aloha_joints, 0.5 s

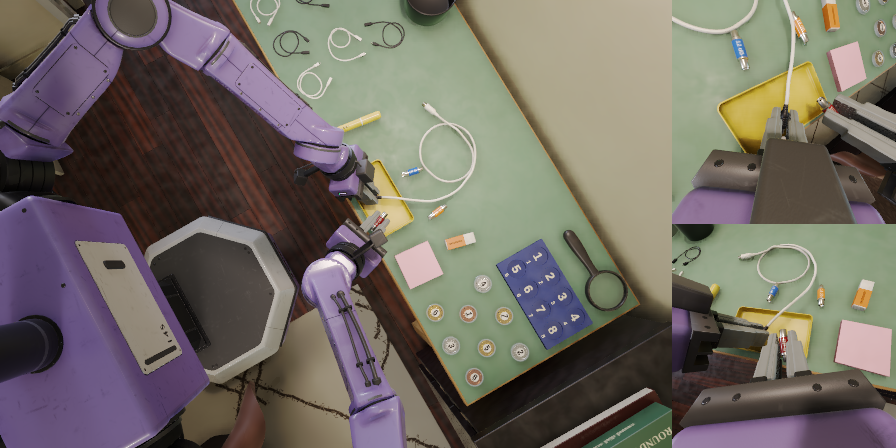R joints 110 30 45 121 10 56 93, 521 -68 63, 69 24 -69, 33 -94 0, 13. L joints 105 21 47 95 99 19 -154, 538 -11 28, 25 -53 -81, -60 -74 30, 11. Torso joints 640. Camera 419 -94 998, 3 7 -100, 87 -50 -1
[1.829, 0.360, 0.820, 1.661, 1.730, 0.336, -2.696, 0.12, 1.919, 0.532, 0.778, 2.111, 0.183, 0.979, 1.616, 0.14, 0.640]

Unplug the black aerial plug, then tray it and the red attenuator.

[1.829, 0.360, 0.819, 1.660, 1.730, 0.335, -2.697, 0.24, 1.919, 0.532, 0.779, 2.111, 0.183, 0.980, 1.616, 0.00, 0.640]
